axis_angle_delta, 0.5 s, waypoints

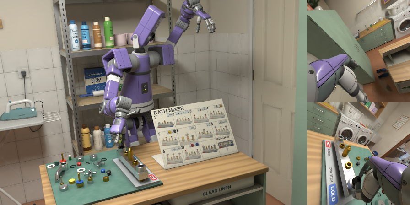R 481 -503 101, 0 0 -100, 50 -87 0, 9, tips 18 30 106, 18 63 108, 6 45 63, -10 43 56. L 349 279 616, 0 0 -100, -100 0 0, 96, tips 15 12 123, 21 -106 124, 4 -106 125, -13 -107 122. Base. Camera 1831 -1331 704, -76 60 -24, 63 78 -7

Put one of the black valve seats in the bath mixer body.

right position: 0.0 0.0 -0.4; rotation: 0.74 -0.53 0.41 0.1; gripper: 0.6; thumb: 0.0 0.1 -0.2; index: 0.1 -0.3 -0.1; middle: 0.0 0.0 0.2; ring: 0.0 -0.1 0.2
left position: 0.0 -0.1 0.0; rotation: 0.10 -0.57 0.82 0.1
base: 0.0 0.0 0.0
